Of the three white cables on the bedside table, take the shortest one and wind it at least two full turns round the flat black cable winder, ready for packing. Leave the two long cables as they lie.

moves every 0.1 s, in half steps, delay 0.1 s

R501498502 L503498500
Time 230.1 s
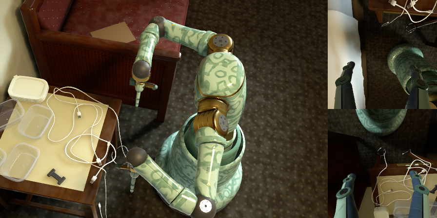C559 R507809447500600500484500401083t500451596i500549597e523774507 L506806359500600500516500599083t500550596i500451597e558771324

hold
hold
L501498502
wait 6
R503506500e499516498 L503504500e497510502
R503520500e498544497 L501520502e494538505
R501536502e496568495 L501536502e492566506
R501546502e496576495 L501542502e492578509
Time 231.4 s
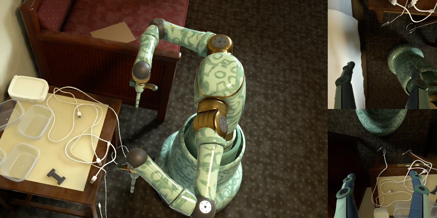C559 R507813447500600500484500401083t500450596i500549597e523782507 L506809359500600500516500599083t500550596i500451597e558779325

R503544500e496570495 L501542502e492578509
R503534500e493560495 L503534500e490572510
R501520502e493546495 L504520502e491558507
R501504502e496524495 Le492530506
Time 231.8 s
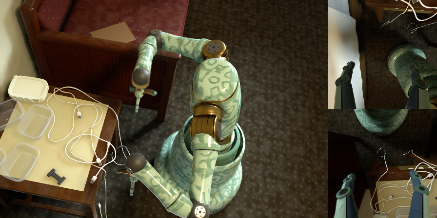C559 R507822447500600500484500401083t500450596i500549597e521795506 L506818359500600500516500599083t500550596i500451597e557796327

L503498500
hold
hold
hold
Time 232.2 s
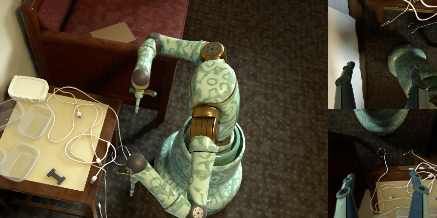C559 R507822447500600500484500401083t500450596i500549597e521796505 L506818359500600500516500599083t500550596i500451597e556797328

R495504494498506501500t500507499i500491498 L503518500502502506500t500492500i500511500e513506500
R483508485496516501500t500512496i500488496e494494492 L500544500507506512500t500488500i500512500e530516502
R469516471490532500500t500512494i500489493e488480489 L491574502516516523500t500489500i500511500e553538512
R456524461486550498500t500510492i500488490e487486480 L478594502521522537500t500491499i500509499e566558525
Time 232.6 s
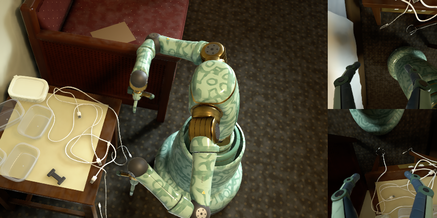C559 R503824443500600497471497404064t500462593i500537594e520794504 L505828359491599507523496597065t500539597i500462597e563802329

R451528457482566496500t500513491i500489491e489508473 L450584504526526549500t500493500i500504500
R448526457478574495500i500490494 L418562506526528556500i500504500
R448526457477576493500t500507496i500490497 L401540510522528557500t500497501i500513499
R451526457476578489500t500510499i500490499 L396526511519524556500t500502500i500502500
